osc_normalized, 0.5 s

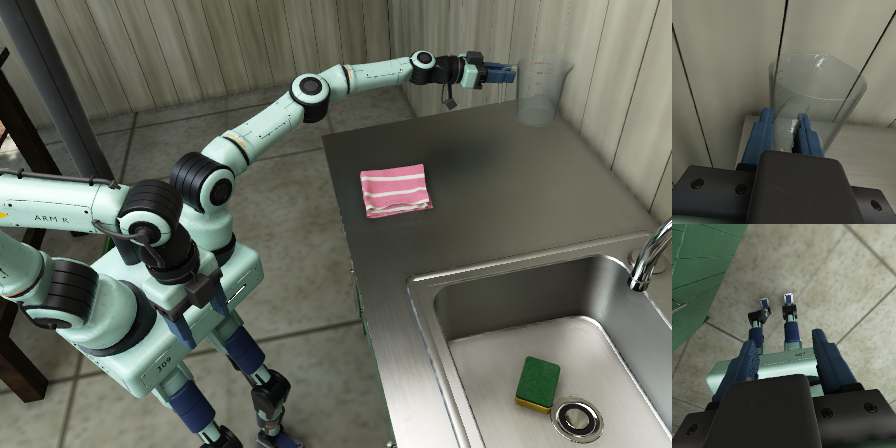R 275 -98 1092, 0 0 -100, 0 -100 0, 59. L 331 891 1026, 76 62 -21, 63 -78 0, 25. Camera 792 -337 1733, -50 54 -68, 80 59 -12

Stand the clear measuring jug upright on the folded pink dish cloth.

[0.000, 0.000, 0.000, 0.000, 0.000, 0.000, -0.26, 0.006, -0.032, 0.033, -0.002, -0.008, 0.003, 0.69]
